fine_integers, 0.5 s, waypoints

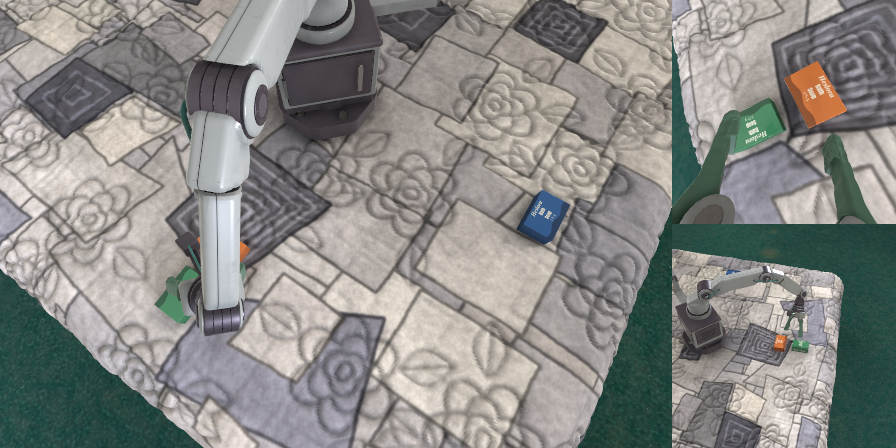R 401 -280 79, -43 -35 -83, -12 94 -33, 100. Camera 564 -63 696, -34 4 -94, 18 98 -3
40110,-27956,7892,591,-26387,4886,10000

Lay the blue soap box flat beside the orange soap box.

39995,-17757,8864,7868,-23473,6615,10000
